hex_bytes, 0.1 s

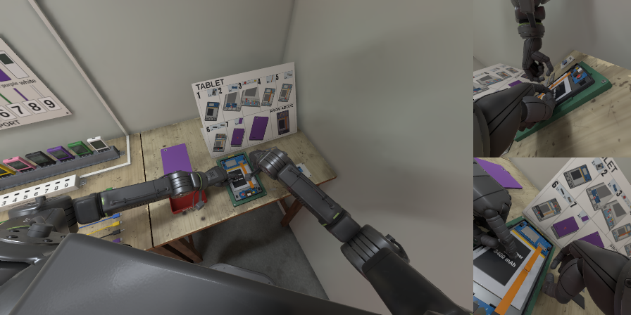R 69 605 382, 3 100 5, -32 -4 95, 2, tips 14 29 91, 15 51 92, 5 37 62, -8 34 56, -18 32 50. L -40 639 334, 30 93 20, -78 36 -52, 0, tips 27 -66 79, 24 -92 102, 5 -34 53, -8 -31 49, -19 -31 46. Base. Head 13 54. Camera 642, 0 81 58, 100 0 0

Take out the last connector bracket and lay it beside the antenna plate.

84689281C7FE81A7EBF9F8008008008008008008008008008008008008008008007FC802801800800800FFF800800800800800800800800800800800800800800800800800800800800
